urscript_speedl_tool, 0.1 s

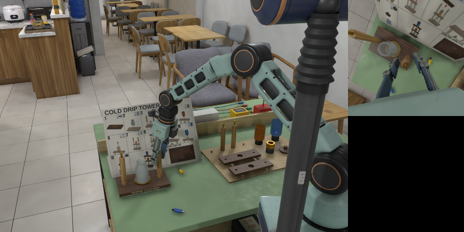R -80 683 1096, -21 97 12, 49 0 87, 48. Base. Camera 805, -1 41 91, 100 2 0

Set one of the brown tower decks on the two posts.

speedl(in_tool([0.002, -0.001, -0.093, 0.00, 0.00, 0.00]), a=5)
rq_move(166)
set_base([0.000, 0.000, 0.00])
